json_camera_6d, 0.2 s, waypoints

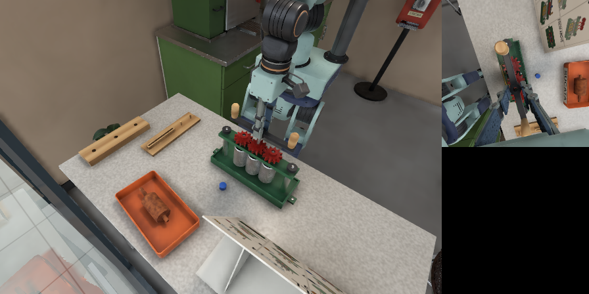R 114 -54 653, -2 67 74, -62 57 -54, 28. Base. Camera 671, 2 -67 -75
{"arm": {"position": [0.114, -0.054, 0.653], "rotation": [0.787, 0.469, -0.401, -0.616, 0.572, -0.541], "gripper": 0.028}, "base": [0.000, 0.000, 0.000]}

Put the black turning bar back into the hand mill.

{"arm": {"position": [0.114, -0.049, 0.658], "rotation": [0.787, 0.469, -0.401, -0.616, 0.571, -0.542], "gripper": 0.000}, "base": [0.000, 0.000, 0.000]}
